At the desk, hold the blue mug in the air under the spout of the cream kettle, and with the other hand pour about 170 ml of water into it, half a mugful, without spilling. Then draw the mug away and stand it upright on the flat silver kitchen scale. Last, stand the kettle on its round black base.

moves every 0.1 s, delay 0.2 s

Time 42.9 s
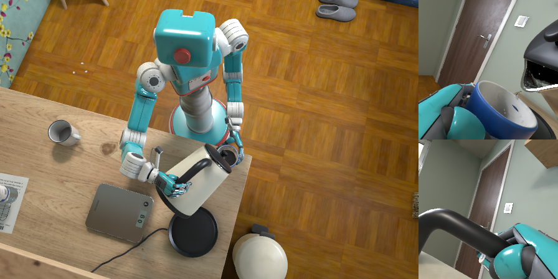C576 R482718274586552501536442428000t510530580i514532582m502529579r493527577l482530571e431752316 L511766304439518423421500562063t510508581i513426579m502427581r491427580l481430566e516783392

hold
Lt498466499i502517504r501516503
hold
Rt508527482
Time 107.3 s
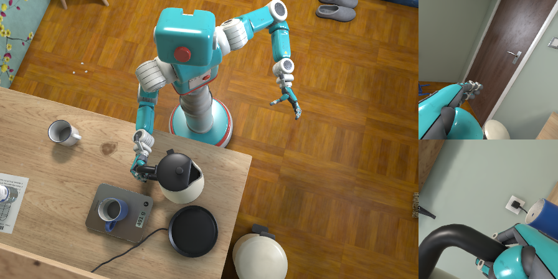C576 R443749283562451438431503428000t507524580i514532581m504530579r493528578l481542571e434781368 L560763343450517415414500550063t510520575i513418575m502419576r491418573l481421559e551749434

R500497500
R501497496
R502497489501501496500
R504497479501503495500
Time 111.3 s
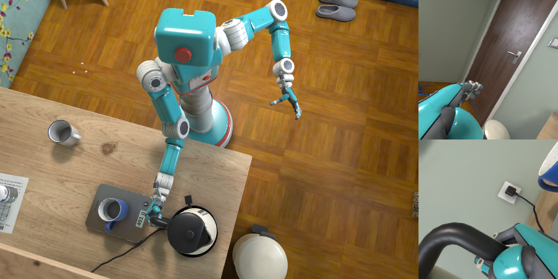C576 R454761245546452426418509443000t509524580i514532581m504529579r493528578l480539571e463773333 L560763343450517415414500550063t510520575i513418575m502419576r491418573l481421559e551749434

R499497500501500499500t509531480i499486492l502498500
R499497501500500499500
R499497501500500499500
hold
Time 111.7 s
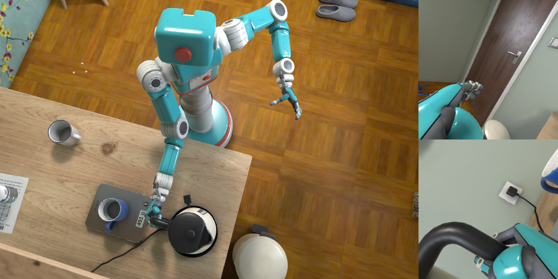C576 R454760245548454425418507443000t509525580i513532581m504529579r493528578l481539571e462773332 L561763343450517415414500550063t510520575i513418575m502419576r491418573l481421559e551749434

hold
R499500501500501501500t508525487i499490495m499498499
Rt503509497i500496499m500499500l500499500
Rt499499500i500501500m500501500r500501500l500501500
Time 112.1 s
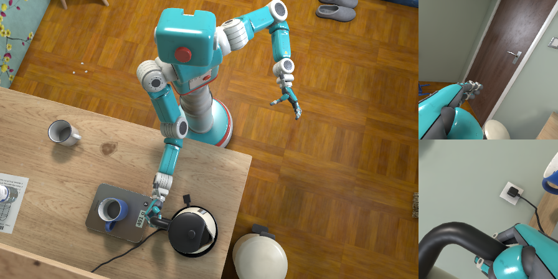C576 R454760245549455425418505443000t510525580i513532581m504529579r493528578l482539571e462773332 L561763343450517415414500550063t510520575i513418575m502419576r491418573l481421559e551749434

Rt499497500i499502499m501504500r500504500l499503500
Rt500497500i500504500m501506501r500506500l499504500
Rt501483501i500522501m502521503r500521502l500514501
Rt502474500i500524501m501525503r500525503l501524498
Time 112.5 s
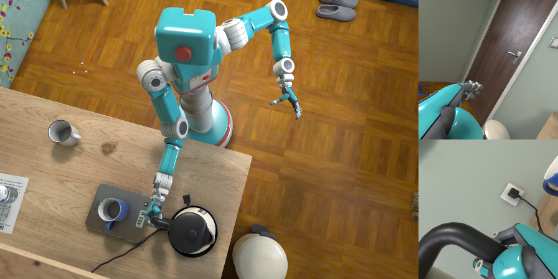C576 R454760245549456425417504444002t508520581i514534581m504531579r493530578l481541571e462773332 L561763344450517415414500550063t510520575i513418575m502419576r491418573l481421559e551749434

Rt501478500i500520500m500519502r499524501l501520498
Rt501493500m500512501l501508498
Rt500502500m498507500r499507499
Rl500498501
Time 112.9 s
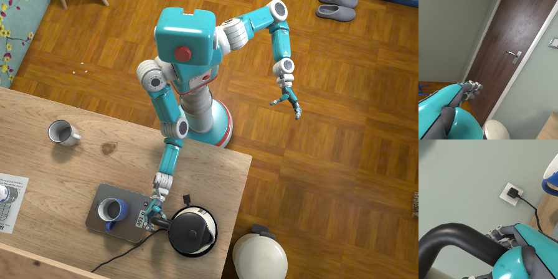C576 R454761245549456425417505444050t510497582i514558583m505555583r492557581l482564570e462773332 L561763343450517415414500550063t510520575i513418575m502419576r491418573l481421559e551749434

hold
Rt500501500
hold
hold
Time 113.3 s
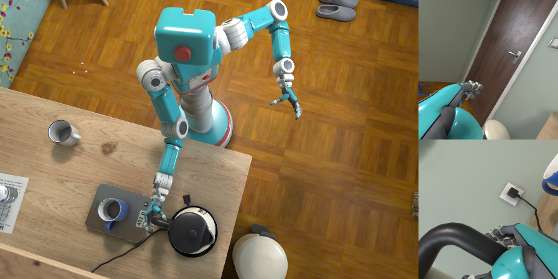C576 R454761245549456425417505444050t510501582i514560583m503561583r492561580l482562571e462773332 L561763343450517415414500550063t510520575i513418575m502419576r491418573l481421559e551749434

R497499504
R495498507
R491496513
R487494519
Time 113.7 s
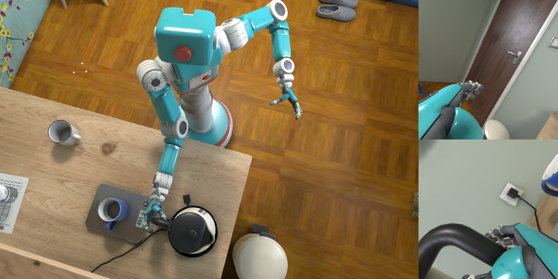C576 R453760246549456425418505444050t510501582i514560583m503561583r492561580l482562571e462773333 L561763343450517415414500550063t510520575i513418575m502419576r491418573l481421559e551749434

R485493522501499501500
R484491524502497502500
R483488526503494504500
R482485528504491506500
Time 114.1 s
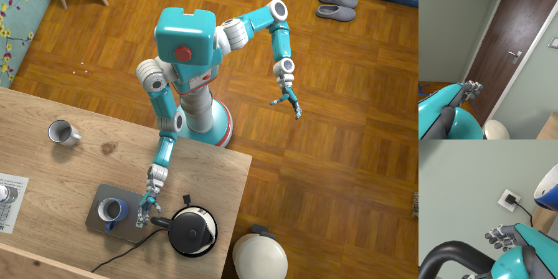C576 R448758253550457425418505443050t510501582i514560583m503561583r492561580l482562571e457778340 L561763343450517415414500550063t510520575i513418575m502419576r491418573l481421559e551749434

R482483530506489508500
R483483530507488509500
R487485525506488508500e436466519
R490487520505490506500e453466514
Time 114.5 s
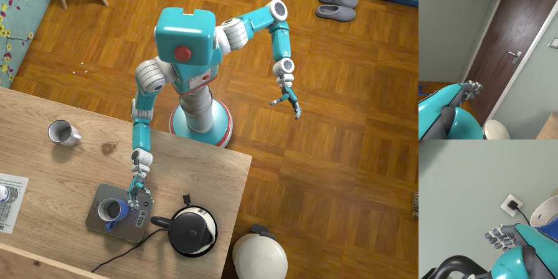C576 R441752265563468430426502433050t510501582i514560583m503561583r492561580l482562571e429779351 L560763343450517415414500550063t510520575i513418575m502419576r491418573l481421559e551749434

R493491514504494505500e471474510
R496494509502496503500e484484506
hold
R499499502
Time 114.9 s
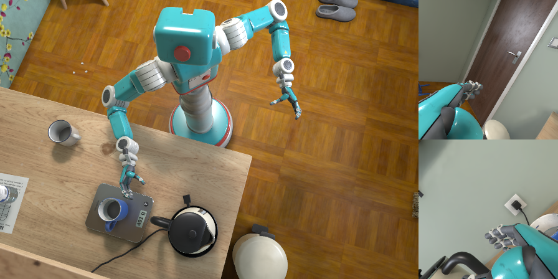C576 R437748273574479436435501424050t510501582i514560583m503561583r492561580l482562571e408766357 L560763343450517415414500550063t510520575i513418575m502419576r491418573l481421559e552749433

hold
hold
hold
hold
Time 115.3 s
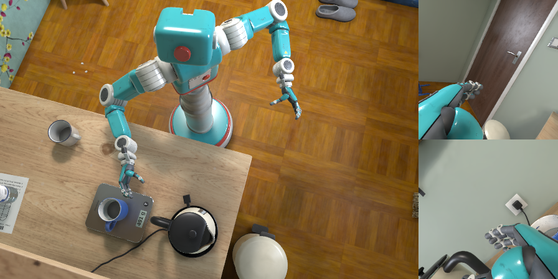C576 R437748273575479437436501423050t510501582i514560583m503561583r492561580l482562571e407764358 L560763343450517415414500550063t510520575i513418575m502419576r491418573l481421559e552749433

hold
hold
hold
hold
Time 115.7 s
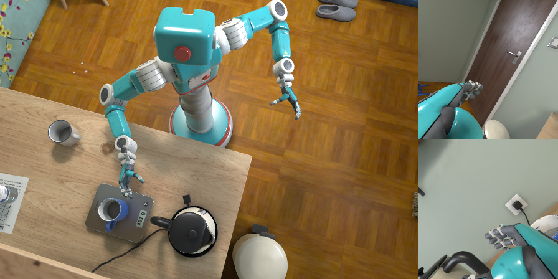C576 R437748273575479437436500423050t510501582i514560583m503561583r492561580l482562571e407764358 L560763343450517415414500550063t510520575i513418575m502419576r491418573l481421559e552749433

hold
hold
hold
hold
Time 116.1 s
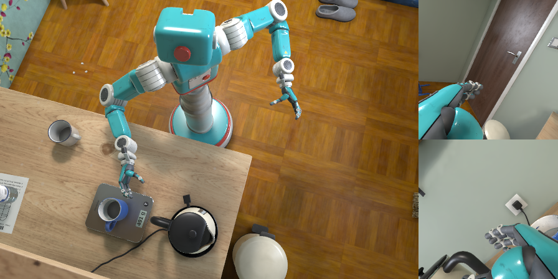C576 R437748273575479437436500423050t510501582i514560583m503561583r492561580l482562571e407764358 L560763343450517415414500550063t510520575i513418575m502419576r491418573l481421559e552749433

hold
hold
hold
hold
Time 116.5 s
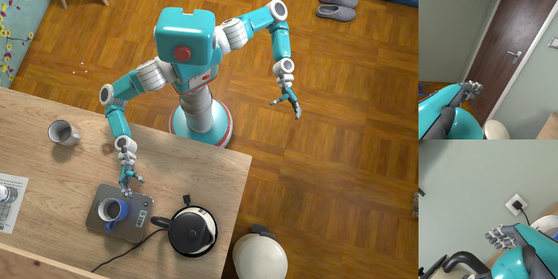C576 R437748273575479437436500423050t510501582i514560583m503561583r492561580l482562571e407764358 L560763343450517415414500550063t510520575i513418575m502419576r491418573l481421559e552749433

done
